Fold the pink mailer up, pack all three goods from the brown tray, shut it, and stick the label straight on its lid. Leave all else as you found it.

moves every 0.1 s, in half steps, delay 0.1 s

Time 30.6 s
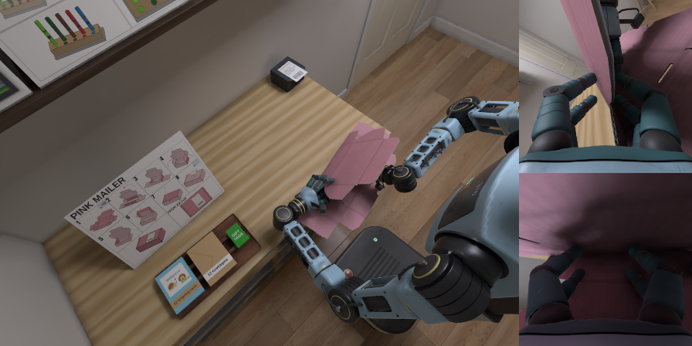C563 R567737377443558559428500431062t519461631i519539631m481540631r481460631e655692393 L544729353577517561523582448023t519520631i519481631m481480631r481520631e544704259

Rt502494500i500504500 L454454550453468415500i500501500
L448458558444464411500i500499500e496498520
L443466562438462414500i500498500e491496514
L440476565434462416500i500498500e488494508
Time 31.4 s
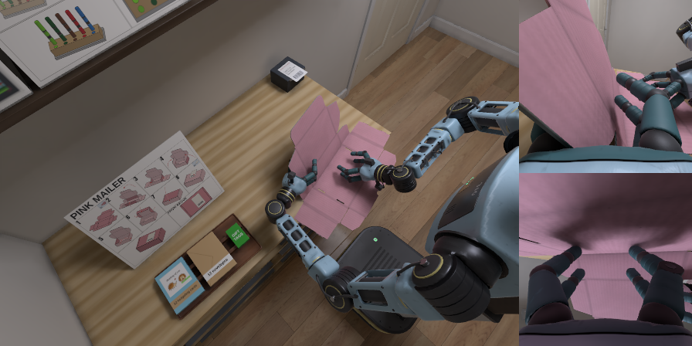C563 R567737377443558559428500431063t519461631i519539631m481540631r481460631e655692393 L526718371555502583583493445027t519522631i519479631m481478631r481522631e541702265

L400502404488494490500
R503518505495502493500 L412504408498504512500
R501518508485502483500 L440506441512520543500
R498520512475502474500t502494500i500506500 L465506474525536571500
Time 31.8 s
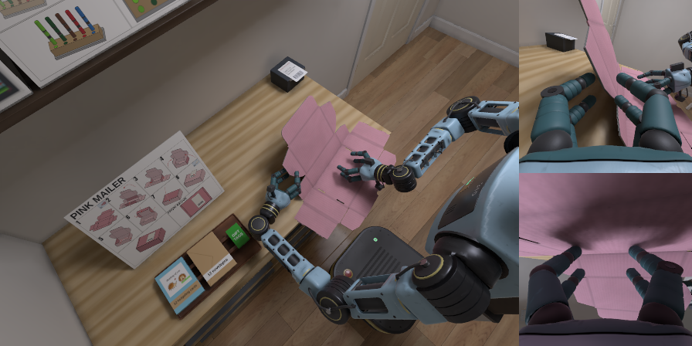C563 R567737377444558559428500431062t519460631i519539631m481540631r481460631e655691393 L510719358551507586585478452028t519522631i519478631m481478631r481522631e535699259

R497520513470502468500 L480508496531546589500
R497522513468502466500t502494500 L485508503533550596500
R496522512468500466500 L485508503533550599500
R498524512467500468500i500506501 L486506501533550599500
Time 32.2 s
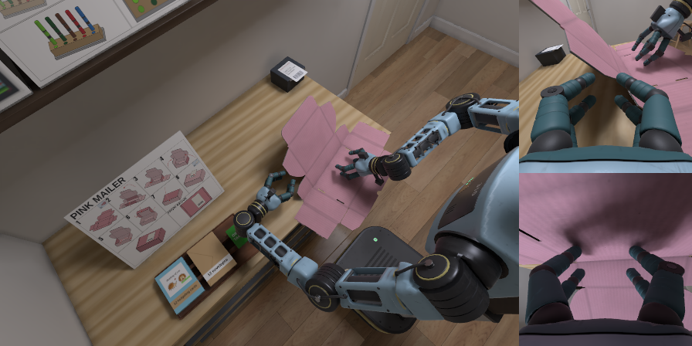C563 R566737378455576547428500431063t519460631i519539631m481540631r481460631e653689395 L505721355564522574568529433028t519522631i519478631m481478631r481522631e528693266

R498524512467500468500 L487506500533548599500e471470510
R498524512467502468500 L487506500533548599500e477476497
R497524510467502468500t501493501 L488506498532548598500e481482485
R497524510467502468500i500506501 L490506500533550596500
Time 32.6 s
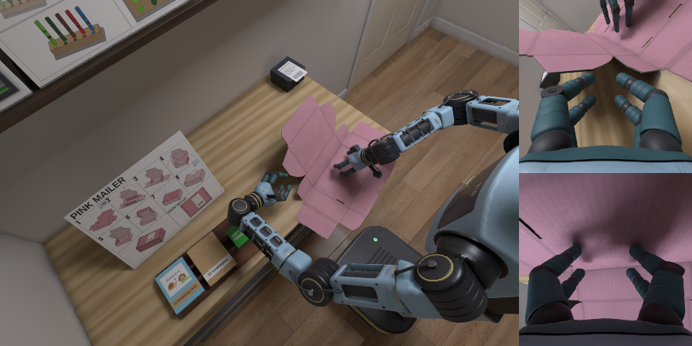C563 R565738379471591531428500431063t519460631i519540631m481540631r481460631e650687397 L502722354563546563519569430028t519522631i519478631m481478631r481522631e523688268

R497524510468502469500 L490508500533550596500
R497524510473500473500 L492508501529544585500
R499522507483500483500 L496504502519528556500
Ri500507501 L499500502509514528500
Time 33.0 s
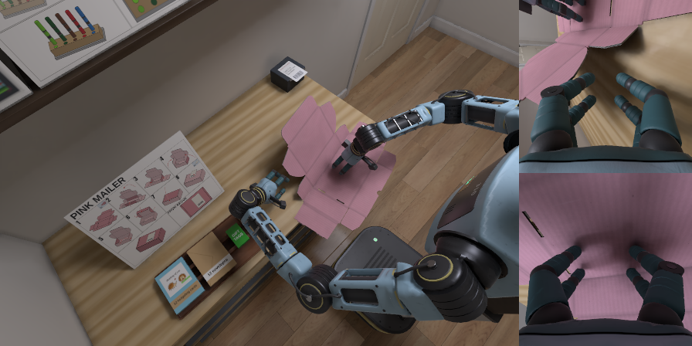C563 R564739380488598513428500431063t519460631i519539631m481540631r481460631e644685397 L500724354550565557462576447028t519522631i519478631m481478631r481522631e522687264

R505518504498502499500 L502500501
Rt500494500
hold
hold
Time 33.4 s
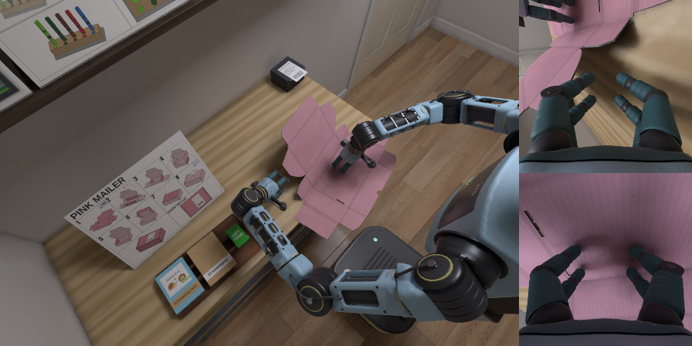C563 R564739380490599511428500431064t519459632i519540631m481540631r481460631e642685397 L500724354547568557455574450028t519522631i519478631m481478631r481522631e522687263

hold
hold
L502502504
Rt499495500
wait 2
R504514501t499496499
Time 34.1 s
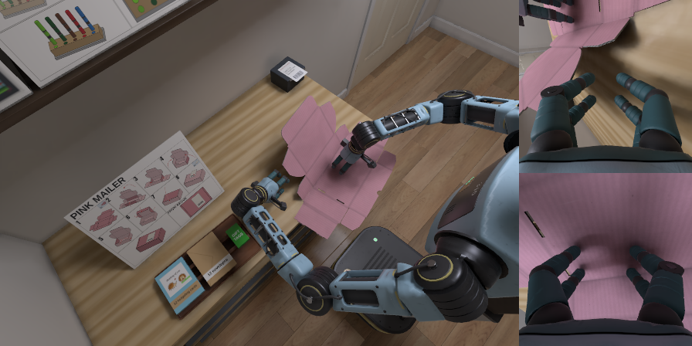C563 R564739380490599511428500431065t519459631i519540631m481540631r481460631e643685397 L500725354547567557455574450028t519522631i519478631m481478631r481522631e522687263

R503512503
R499510507502506501500t500498500
R496510512503512500500t500504501i500495501m500494500r500506500
R492510517503518500500t500510500i500485499m500486499r500514499
